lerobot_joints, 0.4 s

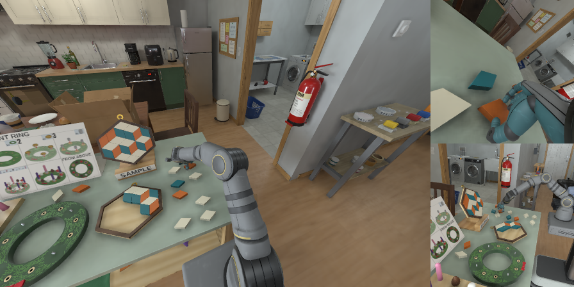R joints 11 48 33 83 -74 51 95, 614 44 811, 0 0 -100, 79 -62 0, 21, tips 13 15 91, 14 61 92, 6 36 62. Torso joints 465. Base. Camera 19 126 1449, 72 -29 -63, -38 -93 0
{"j1.pos": 11.1, "j2.pos": 48.0, "j3.pos": 33.3, "j4.pos": 83.2, "j5.pos": -74.4, "j6.pos": 51.4, "j7.pos": 94.8, "grip.pos": 26, "thumb_x.pos": 13.4, "thumb_y.pos": 14.7, "thumb_z.pos": 90.9, "index_x.pos": 13.8, "index_y.pos": 60.7, "index_z.pos": 91.6, "middle_x.pos": 5.6, "middle_y.pos": 36.5, "middle_z.pos": 61.6, "t1.pos": 465.4, "forward.pos": 0.0, "left.pos": 0.0, "turn_left.pos": 0.0}

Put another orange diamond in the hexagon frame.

{"j1.pos": 12.0, "j2.pos": 44.8, "j3.pos": 35.3, "j4.pos": 83.7, "j5.pos": -71.6, "j6.pos": 52.2, "j7.pos": 91.3, "grip.pos": 7, "thumb_x.pos": 13.4, "thumb_y.pos": 19.7, "thumb_z.pos": 89.9, "index_x.pos": 14.7, "index_y.pos": 56.2, "index_z.pos": 90.5, "middle_x.pos": 5.6, "middle_y.pos": 36.5, "middle_z.pos": 57.3, "t1.pos": 465.5, "forward.pos": 0.1, "left.pos": 0.1, "turn_left.pos": 0.0}
